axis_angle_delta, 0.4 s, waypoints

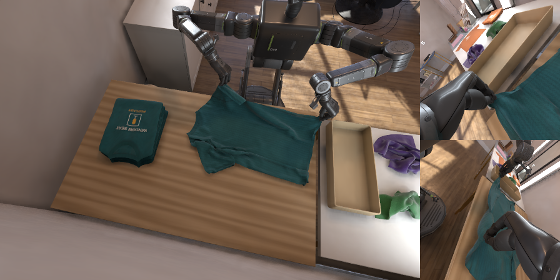R 313 -295 163, 13 -3 -99, 32 95 1, 0, tips 14 44 124, 22 49 125, 8 54 128, -13 47 122, -28 49 109. L 451 221 117, 0 1 -100, -39 -92 0, 0, tips 12 -45 124, 21 -47 125, 2 -51 126, -12 -47 122, -27 -49 109. Base. Camera 1050 -258 1070, -40 -6 -92, -13 99 -1

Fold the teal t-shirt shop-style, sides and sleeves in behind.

right position: 0.2 -0.1 0.2; rotation: 0.16 0.60 -0.79 0.8; thumb: 0.6 3.5 -2.0; index: -0.3 -2.1 -1.1; middle: -0.3 -1.5 -0.8; ring: 0.0 0.0 0.0; little: 0.0 0.0 0.0
left position: 0.1 0.0 0.2; rotation: -0.01 0.01 1.00 0.2; thumb: 0.8 -3.5 -1.9; index: -0.2 2.0 -1.0; middle: 0.3 1.1 -0.6; ring: 0.0 0.0 0.0; little: 0.0 0.0 0.0
base: 0.0 0.0 0.0
